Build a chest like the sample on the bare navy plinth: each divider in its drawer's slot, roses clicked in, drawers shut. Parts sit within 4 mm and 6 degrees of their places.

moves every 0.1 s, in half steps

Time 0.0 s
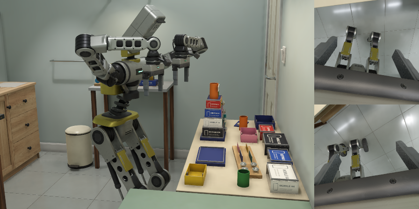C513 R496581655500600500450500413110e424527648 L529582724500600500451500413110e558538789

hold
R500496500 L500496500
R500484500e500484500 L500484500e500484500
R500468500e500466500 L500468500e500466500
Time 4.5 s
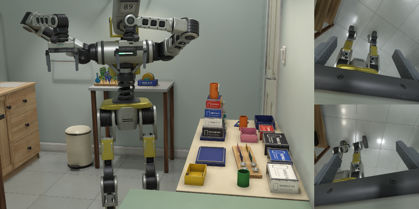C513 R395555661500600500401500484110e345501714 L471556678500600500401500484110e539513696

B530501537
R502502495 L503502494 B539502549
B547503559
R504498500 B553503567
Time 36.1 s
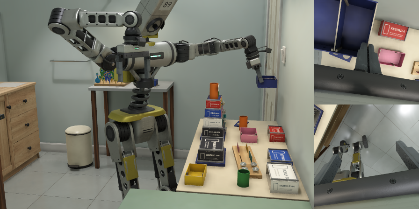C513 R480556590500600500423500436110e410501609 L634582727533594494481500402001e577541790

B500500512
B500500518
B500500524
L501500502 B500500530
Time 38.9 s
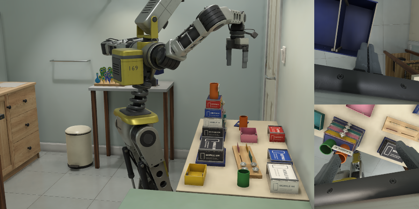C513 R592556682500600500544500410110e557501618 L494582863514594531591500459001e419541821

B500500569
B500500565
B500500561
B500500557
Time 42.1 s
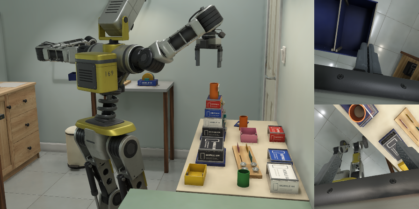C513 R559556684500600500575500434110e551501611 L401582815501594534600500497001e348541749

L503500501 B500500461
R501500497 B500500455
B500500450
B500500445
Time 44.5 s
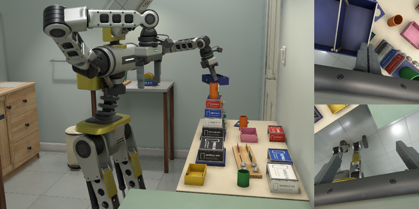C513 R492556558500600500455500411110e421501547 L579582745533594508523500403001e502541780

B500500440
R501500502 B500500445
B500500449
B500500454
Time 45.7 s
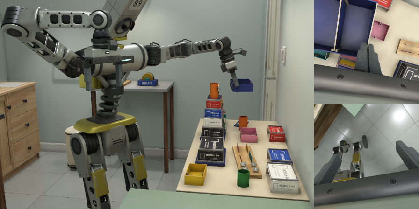C513 R458556549500600500430500428110e387501560 L597582701534594497492500400001e534541757

hold
hold
L512498476
L523496449
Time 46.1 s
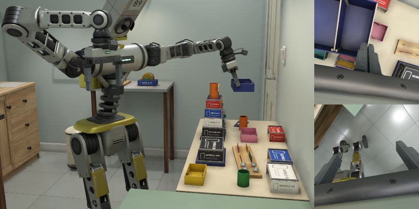C513 R458556549500600500430500428110e387501560 L599582697534594497492500400001e535541756

L532492422
L535488407
L527486400
L516482397
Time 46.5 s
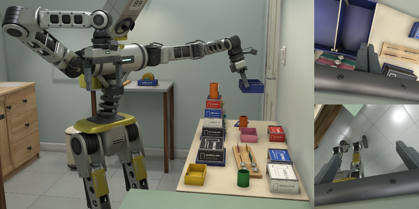C513 R459556549500600500430500428110e387501560 L605579677533594498492500400001e550542742

L495478396
L475474400499502498500
L452472412e530490441
L432474423500502500500e523488449
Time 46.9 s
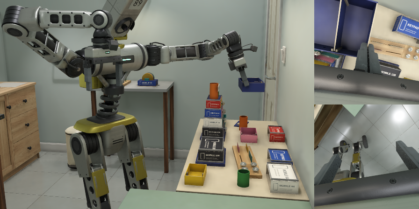C513 R459555549500600500430500428110e387501560 L598574656534594497491500400001e560541727

L416478435500504500500e517488459
L409482446
L404488455500502500500
L400494460500504500500
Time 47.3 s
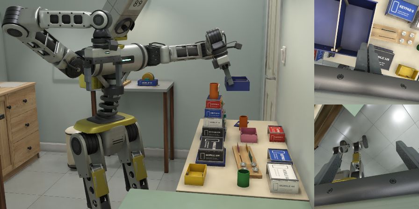C513 R459556549500600500430500428110e387501560 L577571645534594497489500401001e563539717

L399502463
L398508465e511478451
L397518468501502502500e508464451
L398524470501504502500e504458444
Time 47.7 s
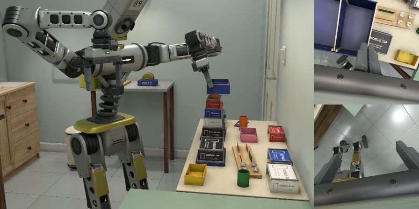C513 R458556549500600500430500428110e387501560 L555573638534594496487500401001e566535706

L403534470e503468433
L407544470498502501500e501488420
L414558469499504503500e497506413
L422568467e496524410
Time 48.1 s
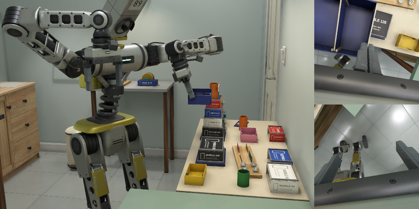C513 R458556549500600500430500428110e387501560 L535584631534594495485500401001e566531689

L434576465500502500500e491536410
L442582463500502500500e484540414
L454590463
L464592462500502500500
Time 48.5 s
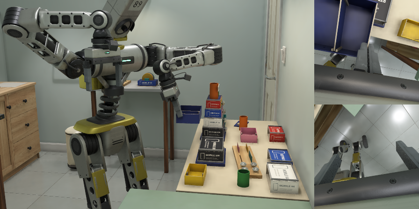C513 R458556549500600500430500428110e387501560 L523603623534594495484500401001e563540671

L473596462
L480598461500502500500
L485596463
L489590465498502501500
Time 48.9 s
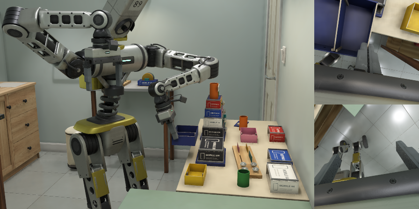C513 R459556549500600500430500428110e387501560 L519622616534594495483501401001e557554660

L494574471
L497554481
L499528489
hold
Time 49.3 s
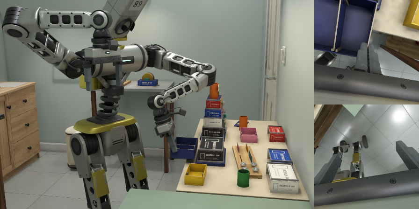C513 R459556549500600500430500428110e387501560 L518634611534594494483500402001e554561657

hold
hold
hold
L506502499502498499500
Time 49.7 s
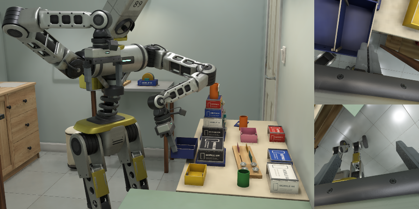C513 R459556549500600500430500428110e387501560 L518634611534594494483500402001e554561658

L513504495503494501500
L514506493501494502500
L515504494500496500500
L512502498
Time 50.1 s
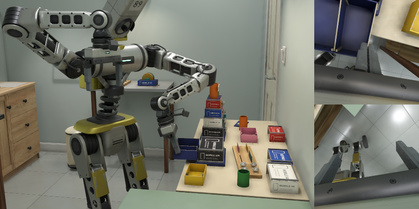C513 R459556549500600500430500428110e387501560 L522635610533594496486500401001e554562658

L512500498
L513500500500502500500
L513500500500504500500
hold
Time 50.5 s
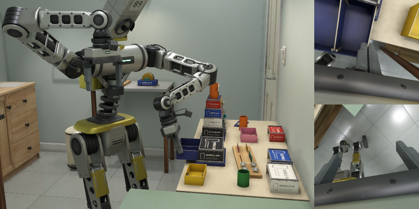C513 R459556549500600500430500428110e387501560 L524635610533594495485500401001e555561660

L503500501
hold
hold
L517500498502502499500
L536500495
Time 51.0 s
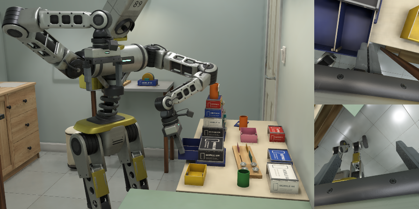C513 R458556549500600500430500428110e387501560 L526635610534594495484501401001e556561661

L548500493500502500500
L549498495
L544500493
L533502494
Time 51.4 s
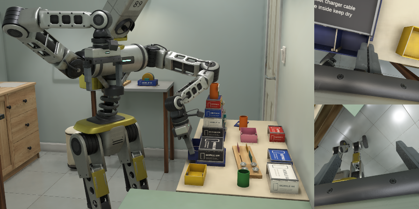C513 R459556549500600500430500428110e387501560 L536635608533594495483501402001e559559665

L519502497
hold
hold
hold
L500502500500500500510
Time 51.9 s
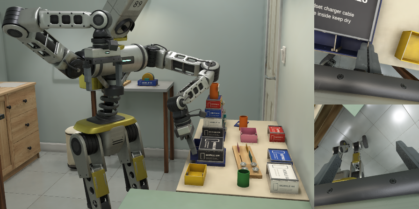C513 R458556549500600500430500428110e387501560 L538635608534594495483501401001e559559666

hold
L500500500
hold
L500488500e502488499
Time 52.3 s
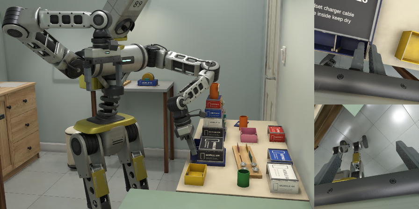C513 R459556549500600500430500428110e387501560 L538635608534594495483501401011e559559666

L500470500e504476500
L502456504501504502500
L505454506502514504500
L515456512501524506500
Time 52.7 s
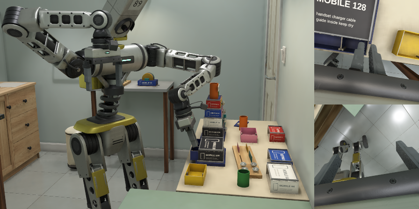C513 R458556549500600500430500428110e387501560 L539627608532594494478501402011e561553668

L531464520501532506500
L543474522502534508500
L548484518504536507500
L549490512504536507500
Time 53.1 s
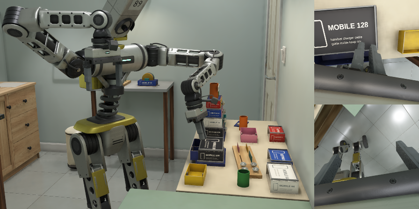C513 R459556549500600500430500428110e387501560 L547621613524596488454500411011e565548681

L551496507504534507500
L551500503505534506500e505488531
L550500501505536506500e502488517
L549502499505536506500
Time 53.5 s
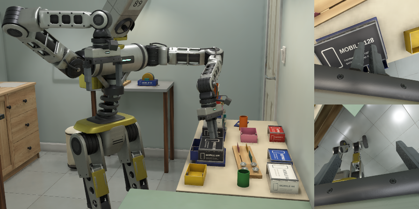C513 R458556549500600500430500428110e387501560 L559621613514598486430500428011e566545688

L548504497507536505500
L550504496507536505500
L549504495506536503500
L547504496506536503500
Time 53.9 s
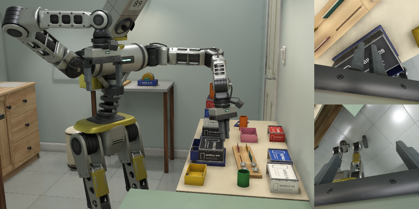C513 R459556549500600500430500428110e387501560 L570622613507599488414500449011e566546688

L547504496506536503500
L550504496508536503500
L553506497508536503500
L554506499508534503500
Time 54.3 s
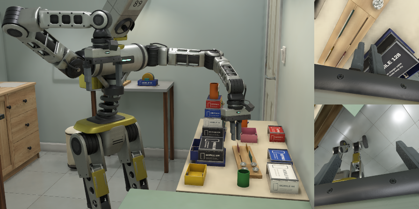C513 R458556549500600500430500428110e387501560 L581623612502600493403500474011e566548684

L555508501507534501500
L556510504509536500500
L555514510509534500500
L544520511506530499500e493508470
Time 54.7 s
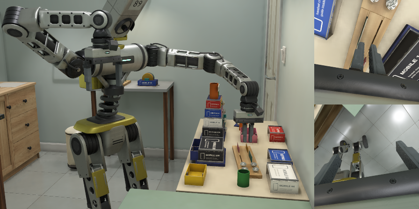C513 R459556549500600500430500428110e387501560 L593625613499600499400499499011e564550677

L528524510504524498500
L514520509504514498500
L505512504502506499500
hold
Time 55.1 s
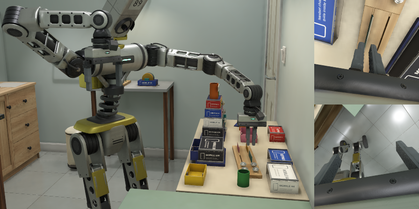C513 R459556549500600500430500428110e387501560 L596629614500600501400500508011e563552675

hold
hold
L499524489500500500509
L497548481
L496556484
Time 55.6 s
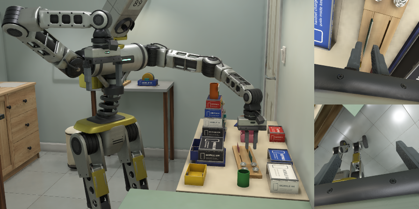C513 R458556549500600500430500428110e387501560 L596632613500600500400500508020e562555671

L499548494
L500528500
hold
hold
L500500500
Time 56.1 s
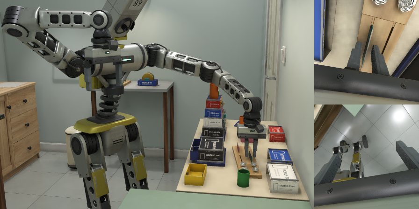C513 R459556549500600500430500428110e387501560 L595640612500600500400500508020e560559668

L500500500500500500480
hold
hold
hold
L500498500
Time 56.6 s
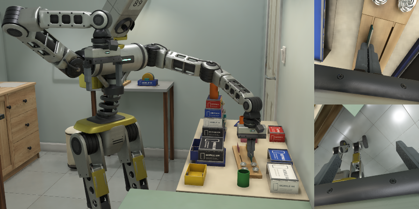C513 R458556549500600500430500428110e387501560 L595640612500600500400500508001e560559668

L502482499
L500464500
L497450504500496500500
L496440509500492500500
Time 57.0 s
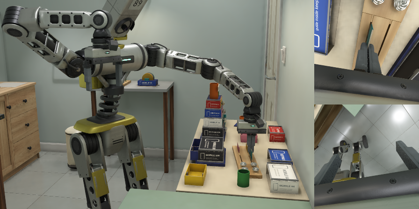C513 R458556549500600500430500428110e387501560 L595634612500600500400500507001e562556671

L494424514503488501500e516448530
L491416518504486503500
L492428515503488501500
L494448510503490501500
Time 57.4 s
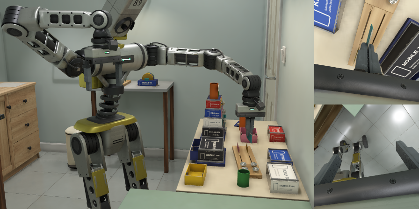C513 R458556549500600500430500428110e387501560 L594619615500600502400500499001e565546678

L498472505
hold
hold
hold
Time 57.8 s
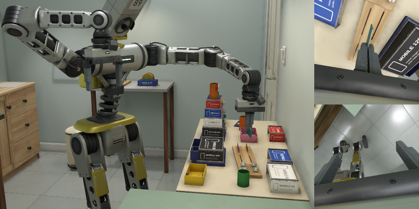C513 R459556549500600500430500428110e387501560 L594614616499600503400499496001e565544679

B500500505
B500500519
L501500502 B500500536
R504500503 B500500545
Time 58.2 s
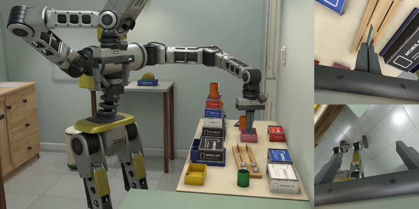C513 R465556550500600500434500425110e393501557 L596614624499600503400499490001e564544685

B500500543
L498500501 B500500530
L497500499 B500500514
R496500497 L498500496 B502500508
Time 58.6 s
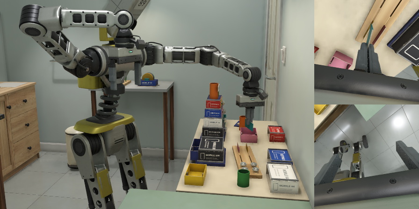C513 R476556552500600500442500419110e404500553 L599614639499600503402499481001e561544697

B504500516
R502500499 B507500529
L502502504 B509500540
L502500504 B511501550
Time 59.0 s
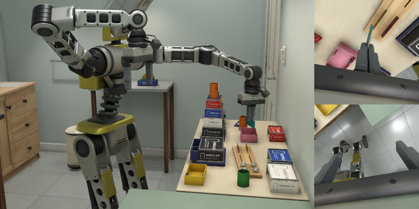C513 R489556554500600500450500413110e415500548 L603614652499600503404499471001e561544704

R503500501 L501500502 B513501559
L501500502 B515501566
B516501571
B516501575
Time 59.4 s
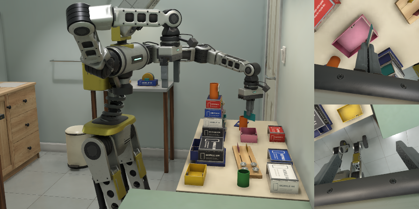C513 R517556562500600500469500405110e444500542 L608614682498600502412499452001e556544723

B517501577
L499500503 B517501577
B517501576
L500500500 B516501574
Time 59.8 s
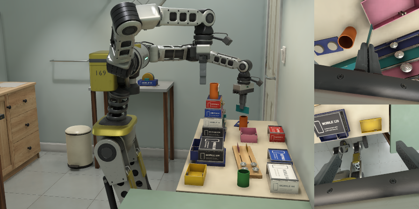C513 R545556578500600500492500400110e479500541 L606614716498600502426499433001e545544744

B515501569
B514501562
B512501554
B510501546
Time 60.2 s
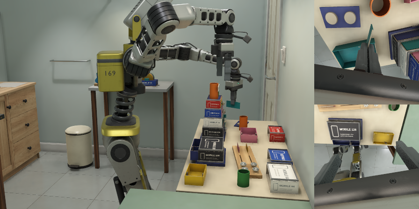C513 R563556593500600500508500400110e507500547 L600614739497600501438499422001e534544759

L499500498 B508500536
R499500498 L501500497 B506500525
R498500496 B503500514
R498500496 L501498497
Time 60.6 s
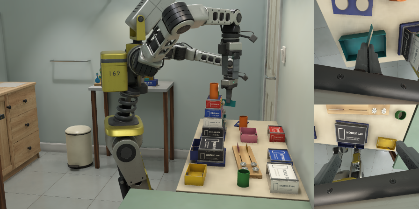C513 R570556602500600500517500401110e519500551 L595614750497600501444499417001e528544764

hold
hold
hold
hold
hold
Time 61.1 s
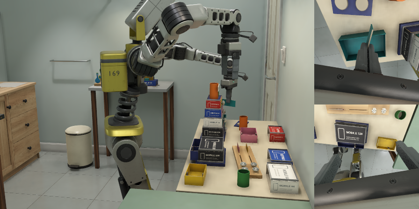C513 R570556602500600500517500401110e519501551 L595614750497600501444499417001e528544764

L488512502501492502500
L475526504502484504500
L464536505502476504500
L460538505503470505500
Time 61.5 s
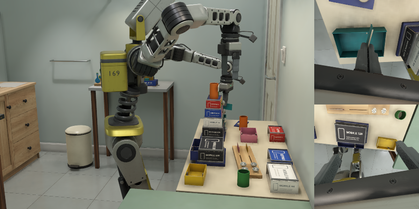C513 R570556602500600500517500401110e519501551 L589620751495600502456499410001e526546767

L455538505503468505500
L459538503503468505500
L469534505503474505500
L481528503502484504500
